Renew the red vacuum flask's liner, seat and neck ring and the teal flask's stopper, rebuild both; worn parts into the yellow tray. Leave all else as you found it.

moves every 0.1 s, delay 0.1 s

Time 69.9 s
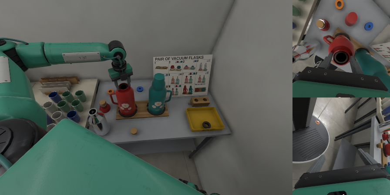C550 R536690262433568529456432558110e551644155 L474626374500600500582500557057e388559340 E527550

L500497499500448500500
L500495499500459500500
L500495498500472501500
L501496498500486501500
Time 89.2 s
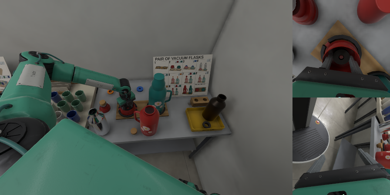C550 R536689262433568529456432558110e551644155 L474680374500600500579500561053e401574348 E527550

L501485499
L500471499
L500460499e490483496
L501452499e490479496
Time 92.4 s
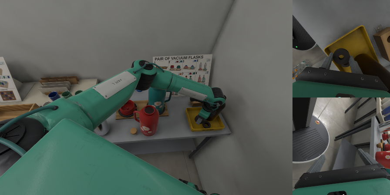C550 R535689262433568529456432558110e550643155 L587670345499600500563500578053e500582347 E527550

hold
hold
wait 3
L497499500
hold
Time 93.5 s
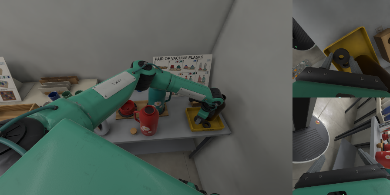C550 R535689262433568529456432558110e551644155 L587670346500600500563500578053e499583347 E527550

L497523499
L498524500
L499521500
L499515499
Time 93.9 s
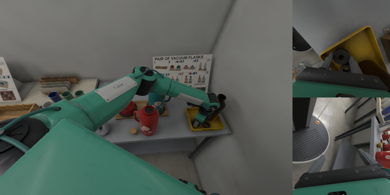C550 R535689262433568529456432558110e551643155 L586680346500600500563500578053e500588345 E527550

L499507499
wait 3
L499499500
hold
hold
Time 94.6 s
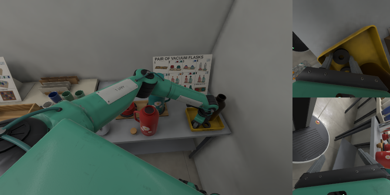C550 R535689262433568529456432558110e551644155 L586683346500600500563500578053e501591344 E527550

hold
L499499500500500500510
L499499499500500500505
hold
hold
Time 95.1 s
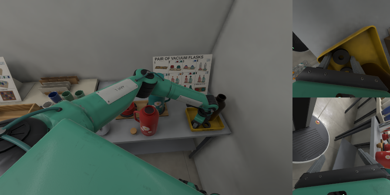C550 R535689262433568529456432558110e551644155 L586683346500600500563500578063e501591344 E527550

hold
hold
hold
hold
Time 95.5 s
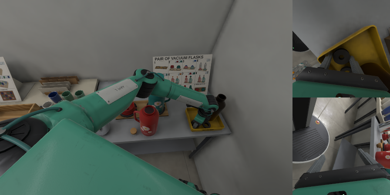C550 R535689262433568529456432558110e551644155 L586683346500600500563500578058e501591344 E527550

L499495500
L500483500
L499469500
L498457501
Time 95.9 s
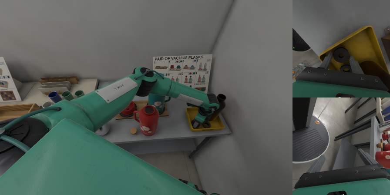C550 R535689262433568529456432558110e550644155 L586680346500600500563500578058e500589344 E527550

L495448505
L490442513
L483444522500500500506
L475449532
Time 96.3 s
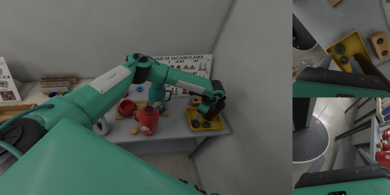C550 R535689262433568529456432558110e550644155 L584657350500600500563500578058e495577351 E527550

L469457539
L465467545
L463474548
L461480549
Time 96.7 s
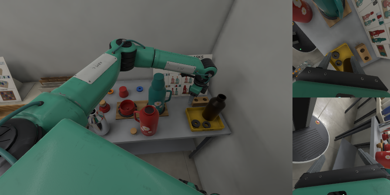C550 R535689262433568529456432558110e551644155 L573642364500600500563500578064e482567358 E527550

L459482549500501500500
L456483547
L454483544
L452483542
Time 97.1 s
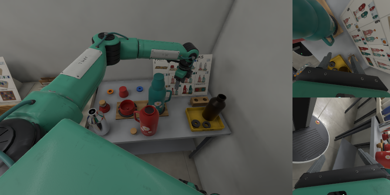C550 R535689262433568529456432558110e551643155 L554633387500600500564500577064e467563362 E527550

L450482540e465488503
L448483536
L446483534
L444484531500501501500
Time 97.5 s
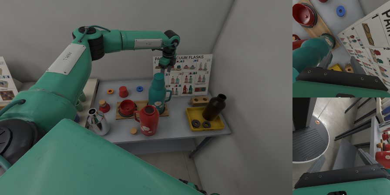C550 R535689262433568529456432558110e551643155 L533626404500600500564500577064e452558363 E527550

L444488528
L446498526
L450512523
L457530520
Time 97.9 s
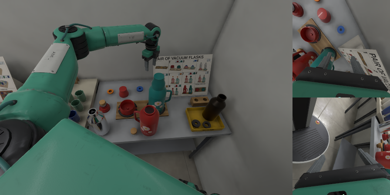C550 R535689262433568529456432558110e551643155 L510624416500600500564500576064e437557362 E527550

L464545516
L473556512
L481560508
L488562504501501500500e509528499
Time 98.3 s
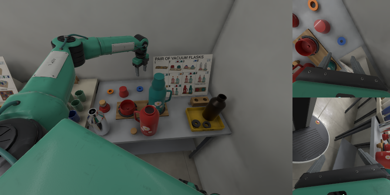C550 R535689262433568529456432558110e551644155 L496643423500600500564500577064e431565361 E527550

L492562502e513528498
L495558500
L498550499
L500535499
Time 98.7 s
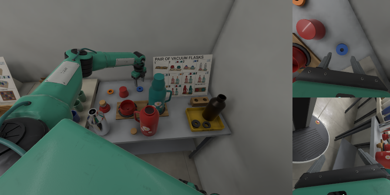C550 R535689262433568529456432558110e551644155 L493667424500600500565500576064e435578360 E527550

L500521499
L500508499
hold
hold
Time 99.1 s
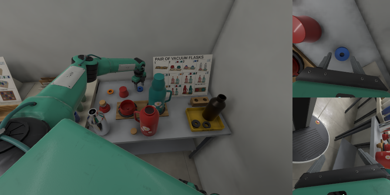C550 R535689262433568529456432558110e551643155 L493678424500600500565500576064e439584359 E527550

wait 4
L501498498
hold
hold
hold
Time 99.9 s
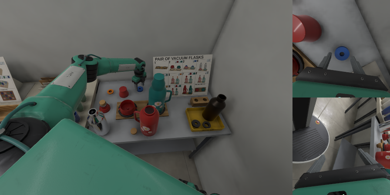C550 R535689262433568529456432558110e551644155 L493678424500600500565500576064e439584359 E527550

L501506500
L501512501
L501514500
L500511500500500500500
hold
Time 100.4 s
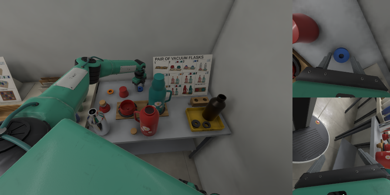C550 R535689262433568529456432558110e551644155 L493682425500600500565500576064e441586358 E527550

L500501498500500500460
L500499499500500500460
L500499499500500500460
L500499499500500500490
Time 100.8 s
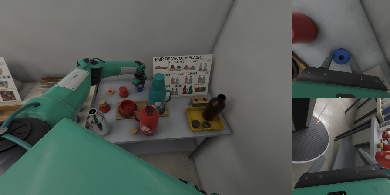C550 R535689262433568529456432558110e551643155 L493684425500600500565500576053e443588358 E527550

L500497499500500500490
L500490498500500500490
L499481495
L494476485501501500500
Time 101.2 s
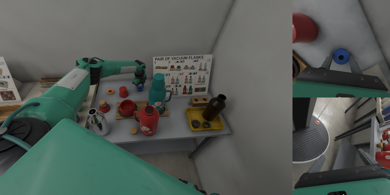C550 R535689262433568529456432558110e551643155 L493683425500600500565500576053e442587358 E527550

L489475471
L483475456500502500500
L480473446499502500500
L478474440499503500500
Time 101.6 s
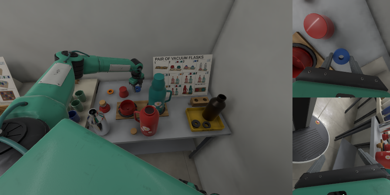C550 R535689262433568529456432558110e551643155 L489673414500600501566499575054e426578357 E527550

L477476438499503500500e451480483
L477480437499503500500e455482481
L478486441
L482496450499502500500
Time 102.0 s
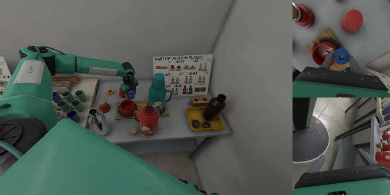C550 R535689262433568529456432558110e551644155 L478663386500600501569499572053e404570351 E527550

L487507463
L493519479
L498526492
L500525498
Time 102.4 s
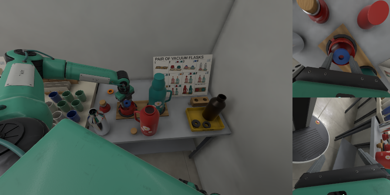C550 R536689262433568529456432558110e552644156 L474667374500600500570500571053e396570345 E527550

L501518499
L500509498
hold
hold
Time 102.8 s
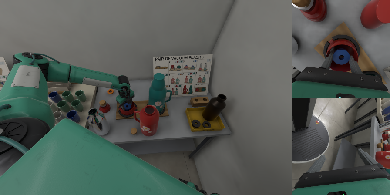C550 R536689262433568529456432558110e551644155 L474674374500600500570500571053e398573346 E527550

L500498499
hold
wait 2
L501506500
L502512501
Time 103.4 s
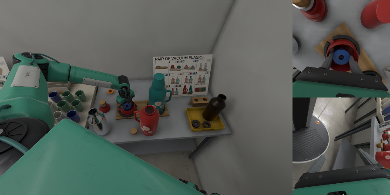C550 R536689262433568529456432558110e551644155 L474674374500600500570500571053e397573346 E527550

L502514500e509504505
L502511500
L501506499
hold
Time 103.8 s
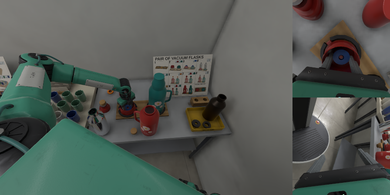C550 R536689262433568529456432558110e551644155 L474679374500600500570500571053e400575347 E527550

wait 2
L500501499
L500500499500500500510
L500500499500500500503
L500498499
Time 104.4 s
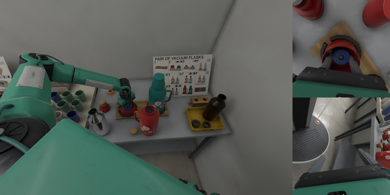C550 R535689262433568529456432558110e551644156 L474679374500600500570500571059e400575348 E527550

L500487499
L501474499
L500463498
L500455498
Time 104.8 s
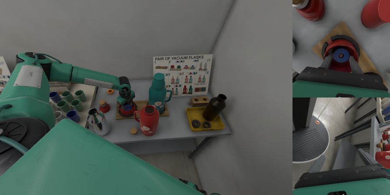C550 R535689262433568529456432558110e551644155 L474675374500600500570500571056e399573347 E527550

L498448496
L495442493500500500504e482479489
L488441487e477478484
L483444480e473480479
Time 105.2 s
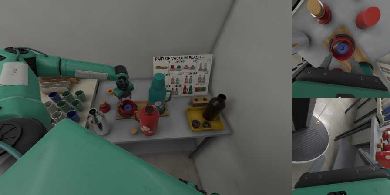C550 R536689262433568529456432558110e551644155 L473654373500600500570500571060e391566343 E527550

L476450473
L470456467
L464466461
L462474458
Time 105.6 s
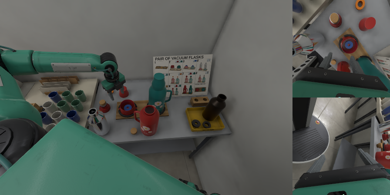C550 R536689262433568529456432558110e551644155 L463633363501600501570499571060e378559331 E527550

L460480456
L460485456
L464494460
L471502468
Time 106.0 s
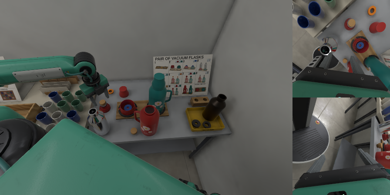C550 R536689262433568529456432558110e552644156 L447624346501600501571499571060e362559308 E527550

L481509478
L490512488
R501500500 L497508496
hold
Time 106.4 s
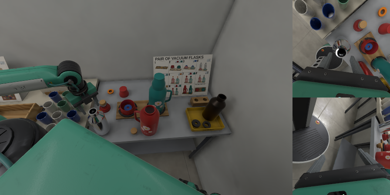C550 R536689262433568529456432558110e552644156 L438627337500600501571499571060e357559294 E527550

hold
L500499499
hold
hold
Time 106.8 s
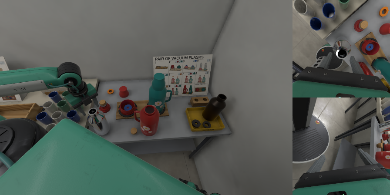C550 R536689262433568529456432558110e552644156 L438628336500600500571500571060e356559294 E527550

hold
hold
hold
L501500499
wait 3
L501510500
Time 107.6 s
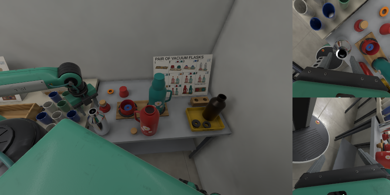C550 R536689262433568529456432558110e552644156 L438628336500600500570500571060e357559294 E527550

L502520502
L501521502
L501517500
L501509499
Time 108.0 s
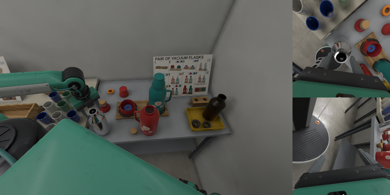C550 R536689262433568529456432558110e552644156 L438635337500600500570500571060e357558297 E527550

L500503498500500500460
L500499499500500500460
L500499499500500500460
L501498499500500500490
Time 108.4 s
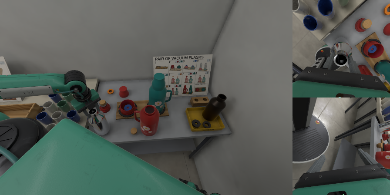C550 R536689262433568529456432558110e552644156 L438637337500600500570500571044e358558298 E527550

L501496499500500500490
L501485499500500500490e499503496
L503471501e499503495
L510461508501499500500e503504505
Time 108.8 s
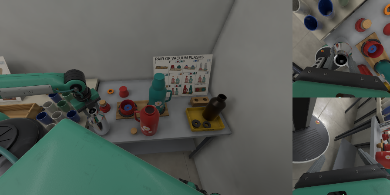C550 R536689262433568529456432558110e552644156 L438635337500600499570500571044e358558297 E527550

L519457518
L530462530500499500500
L540472540500499500500
L546482546501499500500
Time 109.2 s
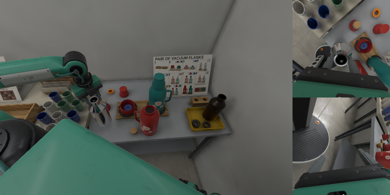C550 R536689262433568529456432558110e552644156 L445619345500600499570500572044e362559306 E527550

L548489547501499500500
L546494545501499500500e543491552
L542498541501499500500
L532502531501499500500
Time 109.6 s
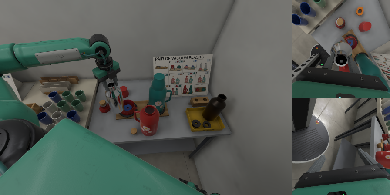C550 R536689262433568529456432558110e552644155 L464615364500600499569501573044e378556330 E527550

L521508519
L510511509
L503511502
L499507499
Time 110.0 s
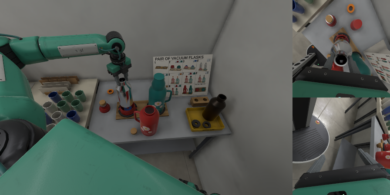C550 R536689262433568529456432558110e551644155 L474618374500600500568500573044e388556340 E527550

hold
hold
hold
hold
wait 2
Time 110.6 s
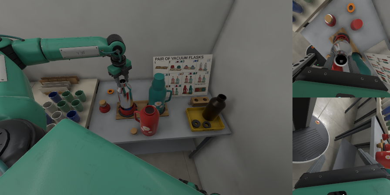C550 R536689262433568529456432558110e551644155 L474620374500600500568500573044e388557340 E527550

L500498498
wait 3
L501506499
L502514499
L501518499
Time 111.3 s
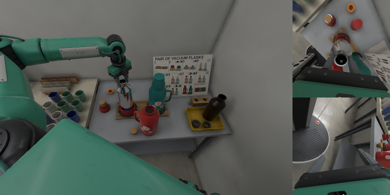C550 R536689262433568529456432558110e551644155 L474621374500600500568500573044e388557340 E527550

L500517499
L500514499
L500510498
L501504498
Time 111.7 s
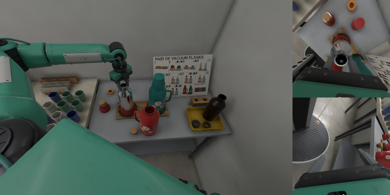C550 R536689262433568529456432558110e551644155 L474629374500600500568500573044e389559341 E527550

hold
hold
hold
L500500499500500500516
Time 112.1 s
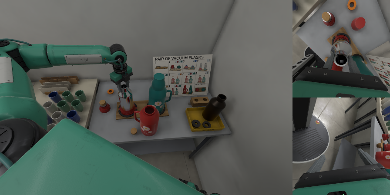C550 R536689262433568529456432558110e551644155 L474630374500600500568500573044e389560341 E527550

hold
hold
hold
L501493498
L501482498
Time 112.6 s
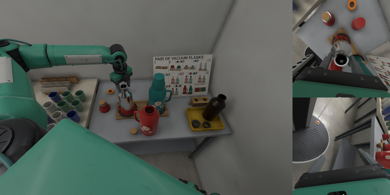C550 R536689262433568529456432558110e551644155 L474630374500600500568500573060e389560341 E527550

L502476497e498491500
L504479496e500490499
L510486489
L520492480
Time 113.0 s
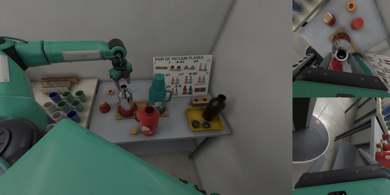C550 R536690262433568529456432558110e551644155 L474624374500600500568500573060e388557341 E527550

L531496471500501500512
L539502462500502500500
L544506457500503500500
L545507456500503500500e539503524
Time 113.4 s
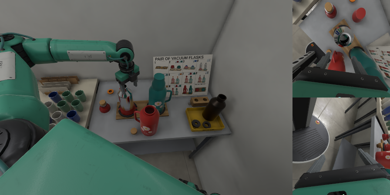C550 R536689262433568529456432558110e552644155 L484621365500600500568500573072e396557346 E527550

L543508458e543500522
L540508461500502499500
L531508469
L521506477
